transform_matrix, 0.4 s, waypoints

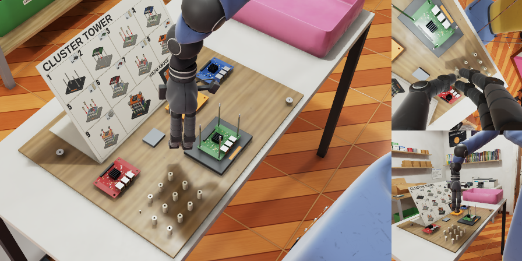R 544 81 139, -13 18 -98, -90 40 19, 0, tips 0 -12 176, 15 14 178, -15 6 177. Camera -79 463 1088, 51 -35 -78, -57 -82 0
matrix: -0.424 -0.896 -0.131 0.544 -0.899 0.400 0.177 0.081 -0.107 0.193 -0.975 0.139; gripper: 0.000; thumb: 0.000 -0.012 0.176; index: 0.015 0.014 0.178; middle: -0.015 0.006 0.177

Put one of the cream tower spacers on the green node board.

matrix: -0.370 -0.918 -0.141 0.566 -0.924 0.347 0.163 0.010 -0.100 0.191 -0.976 0.168; gripper: 0.001; thumb: 0.000 -0.007 0.174; index: 0.015 0.009 0.176; middle: -0.015 0.007 0.176
